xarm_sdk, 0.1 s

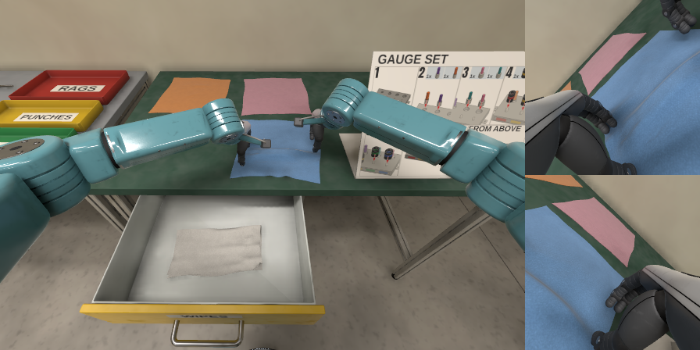R 669 -152 881, 2 1 -100, 100 -8 2, 39, tips 16 22 124, 21 74 125, 4 78 125. L 639 54 867, 6 0 -100, -100 7 -6, 57, tips 15 -13 124, 21 -84 125, 4 -85 125. Base. Head 0 49. Camera 166 0 1311, 66 0 -75, 0 -100 0
right.set_servo_cartesian([668.5, -152.2, 881.5, 178.9, -0.4, 85.7])
right.set_gripper_position(347)
right.move_thumb(15.7, 21.6, 123.8)
right.move_index(21.0, 74.1, 125.1)
right.move_middle(4.0, 77.5, 124.8)
left.set_servo_cartesian([639.3, 53.8, 866.6, -176.4, 0.2, -94.2])
left.set_gripper_position(500)
left.move_thumb(14.9, -13.1, 123.9)
left.move_index(21.0, -84.5, 125.2)
left.move_middle(4.1, -84.8, 125.1)
base.move(0.0, 0.0, 0.0)
head.move(0.1, 48.8)

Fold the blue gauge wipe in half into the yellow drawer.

right.set_servo_cartesian([672.2, -152.2, 881.5, 178.8, -0.4, 85.7])
right.set_gripper_position(407)
right.move_thumb(15.5, 16.6, 124.3)
right.move_index(21.1, 77.1, 125.6)
right.move_middle(4.0, 76.7, 124.8)
left.set_servo_cartesian([630.7, 54.8, 863.6, -176.5, 0.2, -94.2])
left.set_gripper_position(572)
left.move_thumb(15.0, -4.4, 124.0)
left.move_index(21.0, -84.8, 125.2)
left.move_middle(4.2, -85.0, 125.1)
base.move(0.0, 0.1, 0.0)
